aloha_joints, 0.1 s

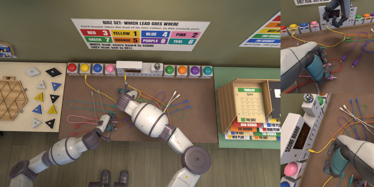R joints 102 42 -98 96 61 -66 167, 821 -141 110, 44 58 -69, 4 -78 -62, 10, tips 24 37 133, 26 80 136, 9 54 92. L joints 53 30 -62 114 12 -68 83, 610 -75 3, 3 -42 -90, -100 -8 1, 0, tips 27 -43 133, 27 -69 136, 8 -54 87. Torso joints 493. Base. Camera 550 -255 1236, 22 0 -98, 2 -100 1
[0.917, 0.522, -1.084, 1.997, 0.217, -1.193, 1.452, 0.00, 0.027, -0.043, 0.133, 0.027, -0.069, 0.136, 0.008, -0.054, 0.087, 1.780, 0.736, -1.709, 1.680, 1.066, -1.146, 2.906, 0.08, 0.024, 0.037, 0.133, 0.026, 0.080, 0.136, 0.009, 0.054, 0.092, 0.493, 0.000, 0.000, 0.000]

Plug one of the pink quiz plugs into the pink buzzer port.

[0.917, 0.523, -1.082, 2.006, 0.211, -1.198, 1.451, 0.00, 0.026, -0.052, 0.129, 0.029, -0.058, 0.130, 0.008, -0.054, 0.083, 1.780, 0.736, -1.709, 1.680, 1.066, -1.147, 2.906, 0.09, 0.024, 0.037, 0.133, 0.026, 0.080, 0.136, 0.009, 0.054, 0.093, 0.493, 0.000, 0.000, 0.000]
